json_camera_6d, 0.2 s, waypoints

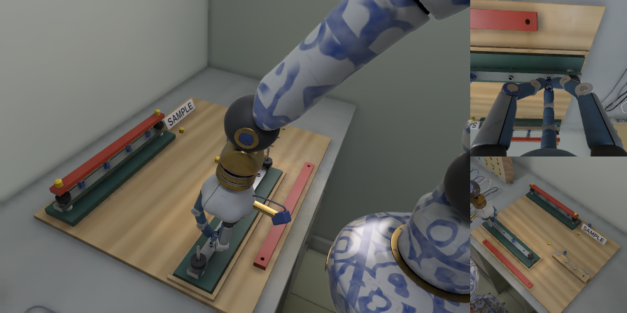R -34 139 603, -22 73 65, -79 26 -56, 10, tips 0 -13 146, 12 7 146, -11 7 146. Base. Camera 564, 6 -79 -61
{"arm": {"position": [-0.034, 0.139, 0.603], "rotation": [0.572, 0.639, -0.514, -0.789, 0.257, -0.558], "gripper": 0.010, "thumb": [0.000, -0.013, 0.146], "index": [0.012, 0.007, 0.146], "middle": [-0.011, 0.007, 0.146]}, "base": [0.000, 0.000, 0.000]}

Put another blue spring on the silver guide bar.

{"arm": {"position": [-0.039, 0.142, 0.610], "rotation": [0.539, 0.656, -0.528, -0.809, 0.231, -0.540], "gripper": 0.000, "thumb": [0.000, -0.009, 0.144], "index": [0.005, 0.003, 0.143], "middle": [-0.005, 0.003, 0.143]}, "base": [0.000, 0.000, 0.000]}
